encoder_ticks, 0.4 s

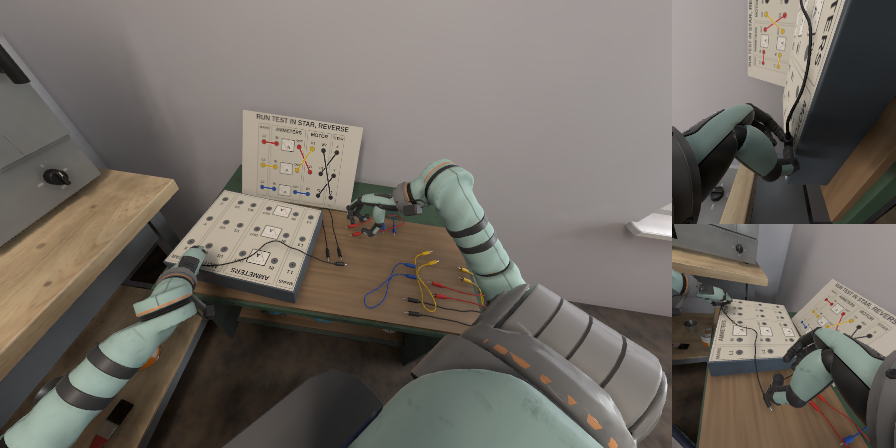R joints 0 47 29 135 109 -103 59, 365 -310 224, -5 46 -88, 99 12 0, 12, tips 14 22 90, 14 57 92, 5 37 63. L joints 44 26 -52 99 7 -67 44, 573 38 90, 61 22 -76, -66 68 -33, 3, tips 14 -27 90, 15 -49 92, 6 -37 62. Torso joints 216. Base. Head -36 41. Camera 142 -50 612, 50 -44 -75, -57 -81 9
2051,2577,2378,3579,3291,876,2724,12,14,22,90,14,57,92,5,37,63,2552,2349,1453,3173,2128,1288,2547,3,14,-27,90,15,-49,92,6,-37,62,216,0,0,2048,1644,2516

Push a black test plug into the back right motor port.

2050,2577,2378,3579,3291,876,2724,12,14,22,90,14,57,92,5,36,62,2552,2349,1453,3173,2128,1288,2547,0,15,-30,89,16,-44,89,6,-37,60,216,0,0,2048,1644,2516
